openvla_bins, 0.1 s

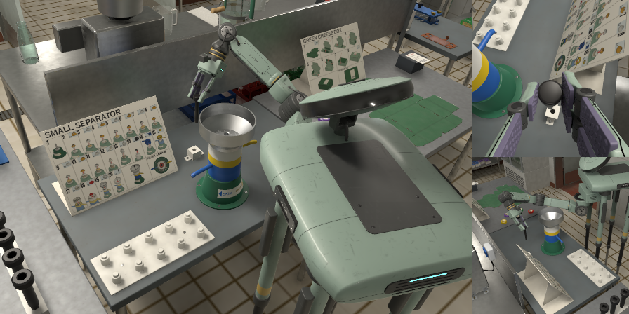R -138 -221 1532, -44 89 9, -80 -44 42, 26. Base. Camera 1130, 8 -76 -65

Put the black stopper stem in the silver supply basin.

134 118 114 128 128 128 44 128 128 128
